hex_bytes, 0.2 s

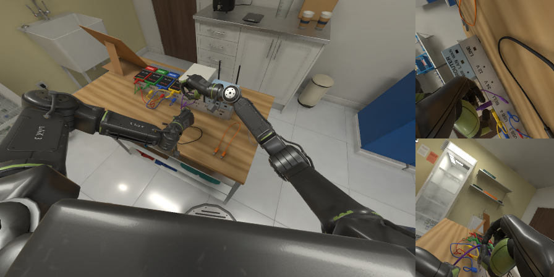R -104 402 497, -67 69 27, -56 -71 44, 0, tips 18 38 107, 20 51 109, 7 45 63, -10 44 55, -22 42 51. L -131 508 468, -44 33 84, -90 -12 -42, 6, tips 17 -32 107, 18 -62 108, 6 -43 74, -10 -40 66, -21 -39 59. Base. Head 7 57. Camera 603, 0 84 54, 100 0 0

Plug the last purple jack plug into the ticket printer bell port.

800800800800800800FFF800800800800800800800800800800800800800800800800800800800800800FA78007F0801809824802800800800800800800800800800800800800800800
